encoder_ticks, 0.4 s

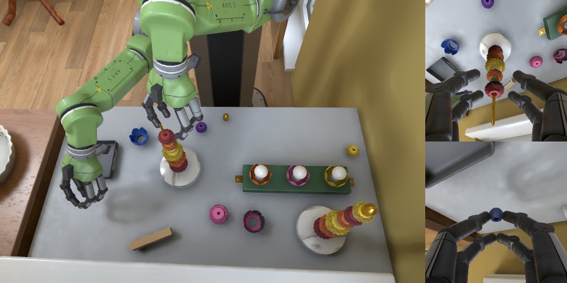R joints 36 -17 30 87 161 75 66, 477 -480 68, 50 -33 -80, 55 83 0, 16, tips 18 -15 146, 18 17 147, -18 7 143, -18 -8 143. L joints -53 -3 66 57 47 -133 -32, 393 -204 236, 19 -18 -97, 69 73 0, 48, tips 18 32 146, 18 -32 147, -18 -28 146, -18 27 146. Torso joints 740. Base. Camera 697 -135 753, -43 2 -90, 16 99 -5
2462,1859,2388,3042,3882,2897,2797,16,18,-15,146,18,17,147,-18,7,143,-18,-8,143,1441,2019,2803,2694,2578,530,1685,48,18,32,146,18,-32,147,-18,-28,146,-18,27,146,740,0,0,2048

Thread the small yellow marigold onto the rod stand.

2347,1796,2523,3143,3675,3186,2833,1,18,-8,143,18,7,143,-18,6,143,-18,-7,143,1490,1765,2877,2890,2527,544,1776,49,18,32,146,18,-32,147,-18,-32,147,-18,32,146,739,0,0,2048
